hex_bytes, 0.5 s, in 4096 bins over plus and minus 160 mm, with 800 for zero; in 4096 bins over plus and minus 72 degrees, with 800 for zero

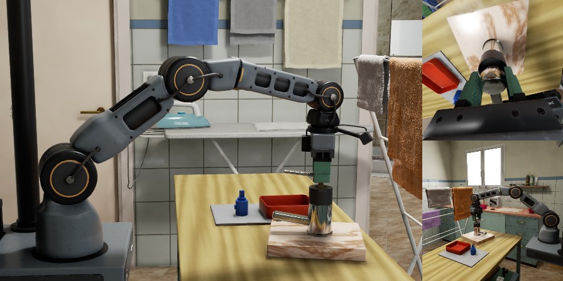R 260 318 1424, 0 100 0, -14 0 -99, 41. Base. Camera 493, 0 16 99, 100 0 0

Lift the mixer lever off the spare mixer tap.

642A906E1800800800ABC800800800
